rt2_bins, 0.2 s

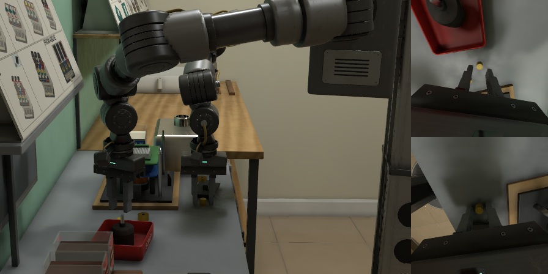R 377 63 775, 0 0 -100, 98 21 0, 29. L 536 232 811, 0 0 -100, 95 -31 0, 30. Base. Camera 101 1509 1333, 18 -95 -26, -98 -19 2

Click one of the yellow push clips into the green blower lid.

0 128 128 128 128 128 128 187 128 128 128 128 128 128 186 128 128 128
